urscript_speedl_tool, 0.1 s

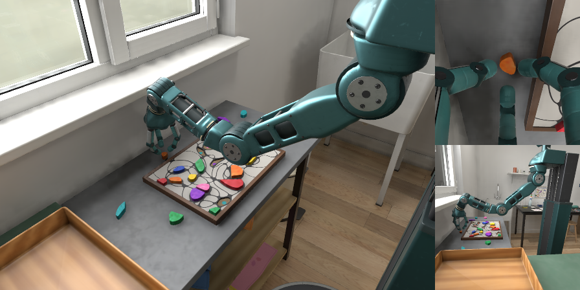R -185 624 863, 0 100 0, 42 0 -91, 27, tips 0 -22 152, 19 11 152, -19 11 153. Base. Camera 1447, 0 58 81, 100 1 0

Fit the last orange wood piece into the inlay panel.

speedl(in_tool([-0.002, -0.004, 0.059, -0.01, 0.00, 0.09]), a=5)
rq_move(207)
set_thumb([0.000, 0.000, 0.000])
set_index([0.000, 0.000, 0.000])
set_middle([0.000, 0.000, 0.000])
set_base([0.000, 0.000, 0.00])
